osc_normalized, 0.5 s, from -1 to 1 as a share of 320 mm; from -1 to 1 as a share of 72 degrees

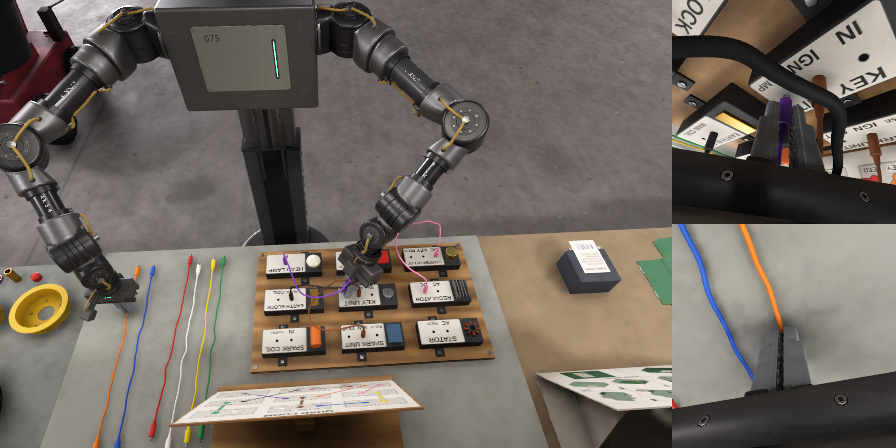R 528 -370 12, 0 -1 -100, 2 -100 1, 3. L 539 231 72, 27 -38 -89, 81 58 0, 10. Base. Camera 1060 174 1032, -61 3 -79, 5 100 0

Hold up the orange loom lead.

[0.000, 0.000, 0.000, 0.000, 0.000, 0.000, 0.99, 0.001, 0.000, -0.006, 0.000, 0.000, 0.000, 0.99, 0.000, 0.000, 0.000]
